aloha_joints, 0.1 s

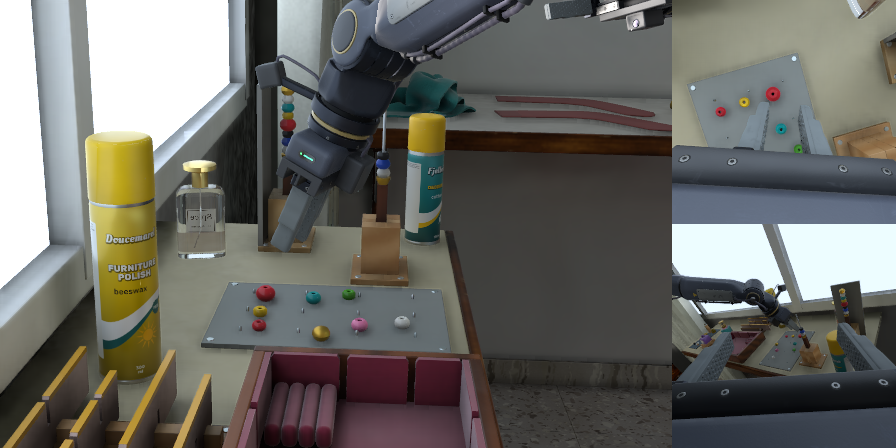R joints 76 -3 -6 140 64 93 39, 278 -301 310, 84 54 -7, 50 -82 -28, 110. L joints -6 67 28 73 111 -44 40, 627 -36 80, 37 -15 -92, -38 -93 0, 31. Torso joints 498. Camera 561 888 374, 2 -96 -29, -100 -3 2
[-0.098, 1.169, 0.495, 1.270, 1.946, -0.773, 0.693, 0.28, 1.321, -0.052, -0.097, 2.440, 1.124, 1.625, 0.675, 1.00, 0.498]

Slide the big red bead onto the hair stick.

[-0.085, 1.248, 0.488, 1.168, 1.940, -0.760, 0.644, 0.28, 1.321, -0.051, -0.098, 2.440, 1.123, 1.626, 0.674, 1.00, 0.498]
